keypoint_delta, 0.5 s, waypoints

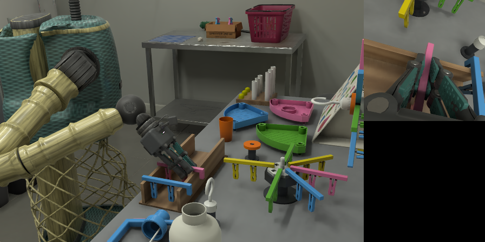R -15 549 1042, 65 69 -30, -42 -1 -91, 10. Camera 615, -2 36 93, 100 5 0

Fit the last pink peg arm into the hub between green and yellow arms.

R512435502494500486502500505
